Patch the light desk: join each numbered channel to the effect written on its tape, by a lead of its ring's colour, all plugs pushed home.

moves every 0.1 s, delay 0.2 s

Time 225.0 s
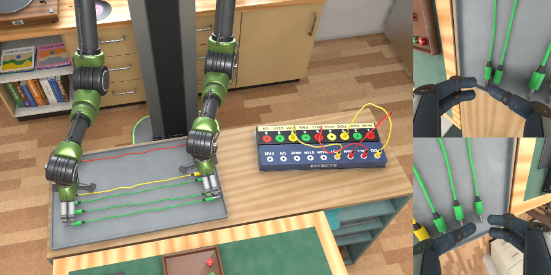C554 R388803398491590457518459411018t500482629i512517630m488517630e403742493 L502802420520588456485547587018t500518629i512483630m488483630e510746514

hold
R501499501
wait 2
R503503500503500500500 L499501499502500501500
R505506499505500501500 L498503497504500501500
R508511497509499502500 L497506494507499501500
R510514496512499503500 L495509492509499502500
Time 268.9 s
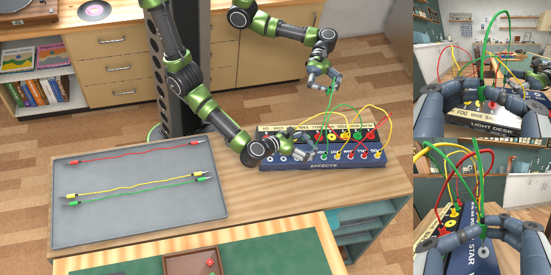C554 R593788454599515492493492401004t500491625i512511630m488512630e479747498 L607766500521510403402509480004t500510626i512489630m488489630e533751592

R498507500500500499500
R498508500
R498508500
R499506500
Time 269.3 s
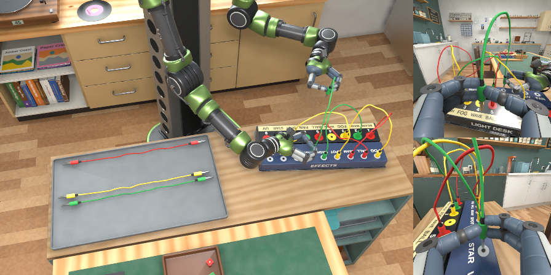C554 R593789454599515492493492401004t500491625i512511630m488512630e479746497 L607766500521510403402509480004t500510626i512489630m488489630e533751592

R499505501
hold
hold
hold
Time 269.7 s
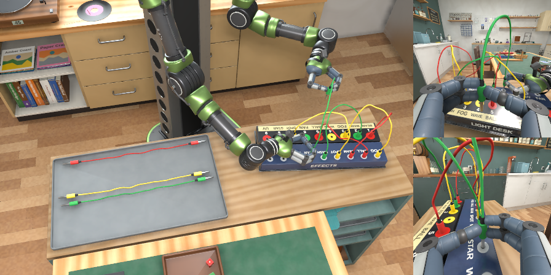C554 R592791454599514492493492401004t500491625i512511630m488512630e480746496 L607766500521510403402509480004t500510626i512489630m488489630e533751592

hold
R499501501
R499504501
R499508500
R499510500
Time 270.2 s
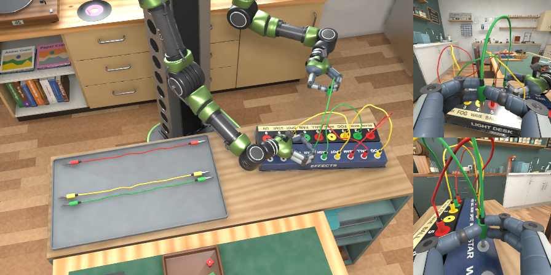C554 R592792454599514492493492401004t500491625i512511630m488512630e480746496 L607766500521510403402509480004t500510626i512489630m488489630e533751592

R499512500
R499513501
R499515501
R499515502
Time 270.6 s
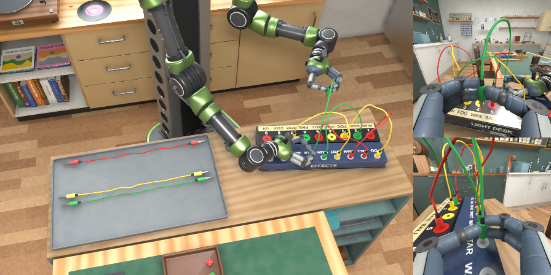C554 R592795454599514492493492401004t500491625i512511630m488512630e482745495 L607766500521510403402509480004t500510626i512489630m488489630e533751592

R498515502
R498513502
R498510502
hold
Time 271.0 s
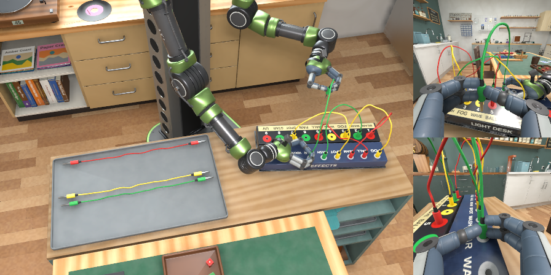C554 R592799454599514492493492401004t500491625i512511630m488512630e484744493 L607766500521510403402509480004t500510626i512489630m488489630e533751592

hold
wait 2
R499505502t500513491i500486491m500486491
R499502501t500505498i500494496m500494496
R499499501t500493504i500504500m500503500
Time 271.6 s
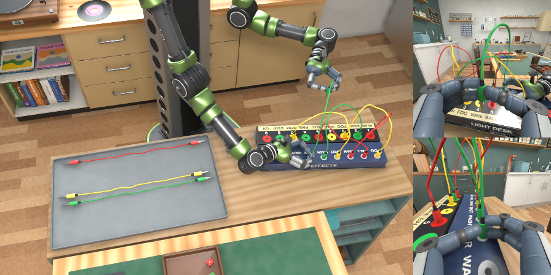C554 R592799454599513492493491401004t500491625i512511630m488512630e484743492 L607766500521510403402509480004t500510626i512489630m488489630e534751592

R499498501t500489505i500508501m500507501
R500497501t500488505i500508501m500507501
R499497501t500491503i500507501m500506500
R495497502t500497501i500503500m500502500
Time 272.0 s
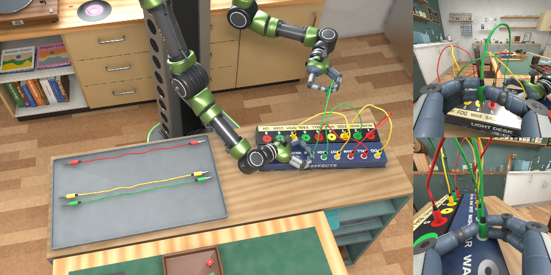C554 R592799454599514492493492401015t500484628i512516630m488516630e484744493 L607766499521511403402509480004t500510626i512489630m488489630e533751592

R490497502i500500499
R480496502t500502500i500499500
R471494502 L498500500
R459492504 L492501499
